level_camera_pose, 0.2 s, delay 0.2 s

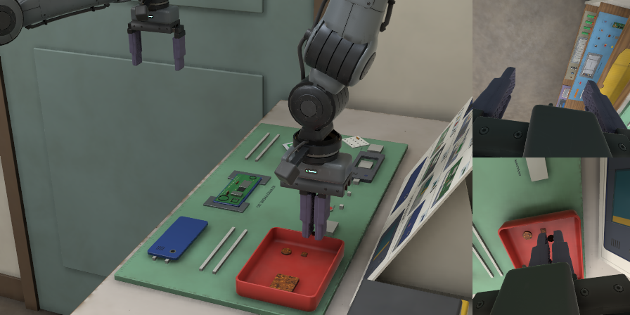R 107 598 994, 0 100 0, 92 0 -38, 9. L -182 535 1612, 0 100 0, 93 0 -37, 94. Base. Camera 661, -1 43 90, 100 2 0
R527649499500600500592500462009 L454634653500600500593500463094 B500500500

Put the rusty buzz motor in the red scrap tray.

R528650495500600500592500461006
